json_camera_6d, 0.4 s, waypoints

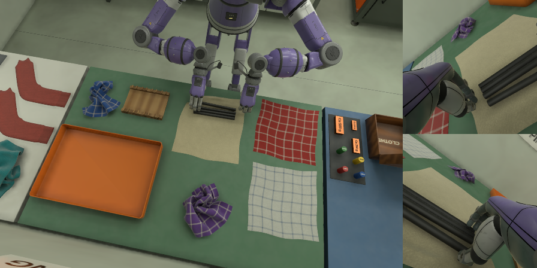R -11 -145 1081, -6 59 80, -18 78 -60, 51, tips 15 14 124, 21 79 126, 4 80 125, -13 80 121. L 190 -124 1057, -1 38 93, 19 -91 37, 0, tips 14 -43 123, 22 -52 125, 4 -50 125, -12 -51 122. Base. Camera 971, 2 -38 -93
{"right": {"position": [-0.011, -0.145, 1.081], "rotation": [0.981, 0.184, -0.057, -0.182, 0.783, -0.595], "gripper": 0.051, "thumb": [0.015, 0.014, 0.124], "index": [0.021, 0.079, 0.126], "middle": [0.004, 0.080, 0.125], "ring": [-0.013, 0.080, 0.121]}, "left": {"position": [0.190, -0.124, 1.057], "rotation": [-0.983, -0.177, 0.056, 0.185, -0.909, 0.373], "gripper": 0.000, "thumb": [0.014, -0.043, 0.123], "index": [0.022, -0.052, 0.125], "middle": [0.004, -0.050, 0.125], "ring": [-0.012, -0.051, 0.122]}, "base": [0.000, 0.000, 0.000]}

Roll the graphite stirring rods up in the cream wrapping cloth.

{"right": {"position": [-0.013, -0.135, 1.076], "rotation": [0.981, 0.185, -0.053, -0.180, 0.785, -0.593], "gripper": 0.050, "thumb": [0.015, 0.014, 0.124], "index": [0.022, 0.080, 0.125], "middle": [0.004, 0.080, 0.125], "ring": [-0.013, 0.080, 0.121]}, "left": {"position": [0.189, -0.124, 1.057], "rotation": [-0.983, -0.177, 0.056, 0.185, -0.907, 0.377], "gripper": 0.000, "thumb": [0.015, -0.047, 0.123], "index": [0.021, -0.049, 0.125], "middle": [0.004, -0.049, 0.125], "ring": [-0.012, -0.051, 0.122]}, "base": [0.000, 0.000, 0.000]}
